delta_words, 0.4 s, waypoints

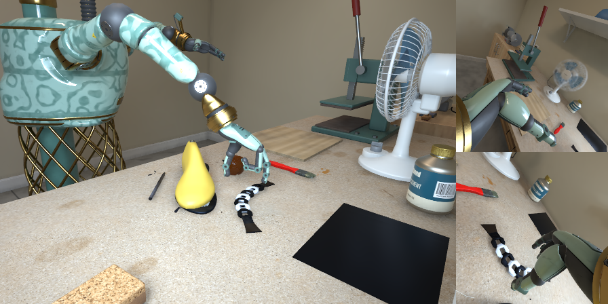R 48 251 583, 0 100 0, 94 0 -33, 47, tips 13 -2 104, 13 79 104, 5 37 63. L -60 16 1090, 41 30 -86, -86 -19 -48, 81, tips 13 10 103, 18 -89 104, 3 -89 105. Camera 307, 1 32 95, 100 -4 0

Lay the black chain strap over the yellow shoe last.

R down 22 tipaway 0 close 15t500512492i500491493m500500498 L right 0 tipaway 0
